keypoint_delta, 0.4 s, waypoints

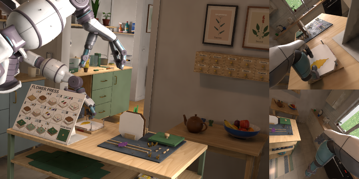R -111 155 1305, 1 100 -1, 94 -1 33, 119, tips 21 -14 152, 30 130 154, 6 130 155. L -263 629 2199, 0 100 1, -88 0 47, 21, tips 24 -29 133, 25 -87 135, 9 -54 93. Base. Camera 687, 2 18 98, 100 -8 0

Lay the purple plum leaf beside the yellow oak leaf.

R500500500t500500500i500500500m500500500 L585441394493500502509500495t499506501i499494501m500500500 B500500500
